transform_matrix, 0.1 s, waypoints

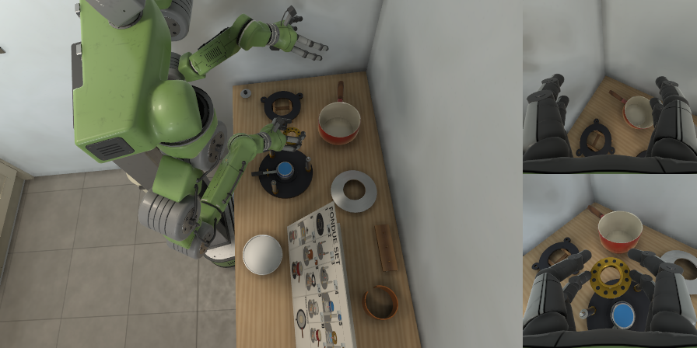R 342 0 957, 71 36 -60, 45 -89 0, 51, tips 18 -34 146, 18 34 147, -18 38 147, -18 -38 147. L 457 199 1163, 79 21 -58, 26 -97 0, 126, tips 18 74 147, 18 -74 147, -18 -74 147, -18 74 147. Base. Camera 207 -603 2040, -1 40 -91, 96 -24 -11
right matrix: 0.534 0.452 0.714 0.342 0.268 -0.892 0.364 0.000 0.802 -0.003 -0.598 0.957; gripper: 0.051; thumb: 0.018 -0.034 0.146; index: 0.018 0.034 0.147; middle: -0.018 0.038 0.147; ring: -0.018 -0.038 0.147
left matrix: 0.554 0.262 0.790 0.457 0.153 -0.965 0.212 0.199 0.818 0.003 -0.575 1.163; gripper: 0.126; thumb: 0.018 0.074 0.147; index: 0.018 -0.074 0.147; middle: -0.018 -0.074 0.147; ring: -0.018 0.074 0.147
base: 0.000 0.000 0.000

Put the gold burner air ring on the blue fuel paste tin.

right matrix: 0.578 0.231 0.783 0.343 0.145 -0.973 0.181 -0.042 0.803 0.009 -0.596 0.937; middle: -0.018 0.010 0.141; ring: -0.018 -0.011 0.140
left matrix: 0.552 0.257 0.793 0.457 0.153 -0.966 0.207 0.200 0.820 0.007 -0.573 1.163
